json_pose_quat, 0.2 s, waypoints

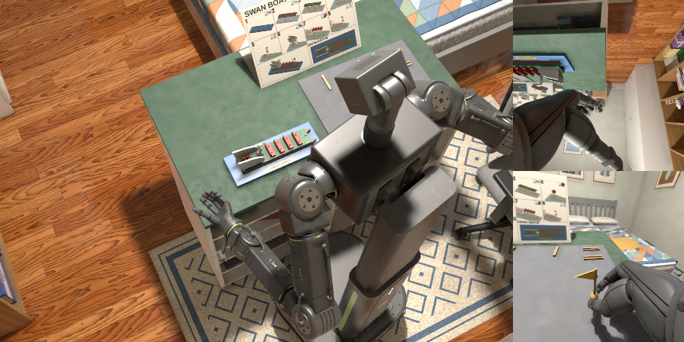R 242 -531 52, 40 41 -82, 71 -70 0, 2, tips 13 29 104, 13 50 105, 6 37 56, -8 34 51, -18 33 46. L 337 347 239, 88 38 28, -46 52 72, 81, tips 13 10 103, 18 -89 104, 3 -90 105, -11 -90 102, -24 -88 86. Base. Camera -343 622 1866, 36 -26 -90, -63 -78 -3
{"right": {"position": [0.242, -0.531, 0.052], "rotation": [0.117, -0.880, -0.368, -0.278], "gripper": 0.002, "thumb": [0.013, 0.029, 0.104], "index": [0.013, 0.050, 0.105], "middle": [0.006, 0.037, 0.056], "ring": [-0.008, 0.034, 0.051], "little": [-0.018, 0.033, 0.046]}, "left": {"position": [0.337, 0.347, 0.239], "rotation": [0.647, 0.130, 0.586, 0.471], "gripper": 0.081, "thumb": [0.013, 0.010, 0.103], "index": [0.018, -0.089, 0.104], "middle": [0.003, -0.090, 0.105], "ring": [-0.011, -0.090, 0.102], "little": [-0.024, -0.088, 0.086]}, "base": [0.000, 0.000, 0.000]}

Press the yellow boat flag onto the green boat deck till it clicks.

{"right": {"position": [0.266, -0.466, 0.065], "rotation": [0.119, -0.878, -0.368, -0.282], "gripper": 0.000, "thumb": [0.014, 0.041, 0.100], "index": [0.015, 0.039, 0.101], "middle": [0.006, 0.037, 0.055], "ring": [-0.008, 0.034, 0.050], "little": [-0.018, 0.034, 0.045]}, "left": {"position": [0.336, 0.347, 0.238], "rotation": [0.647, 0.131, 0.586, 0.470], "middle": [0.003, -0.089, 0.105]}}
